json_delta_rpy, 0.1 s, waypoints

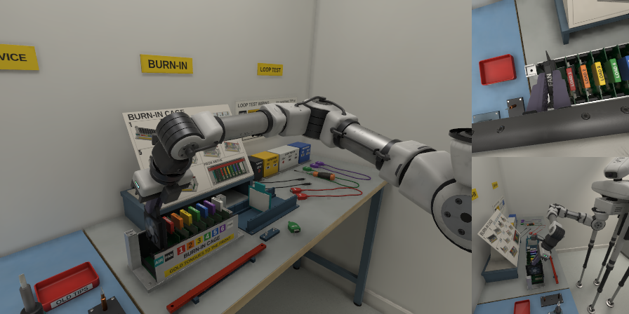R 773 237 1033, 57 -1 -82, -2 -100 0, 9. Base. Camera 272 482 1311, 67 -68 -29, -71 -70 1

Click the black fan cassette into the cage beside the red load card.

{"arm": {"position": {"x": 0.4, "y": -0.5, "z": -58.0}, "rotation": {"roll": 0.1, "pitch": -0.4, "yaw": 0.1}, "grip": 0.00}, "base": {"forward": 0.4, "left": 0.3, "turn_left": 0.0}}
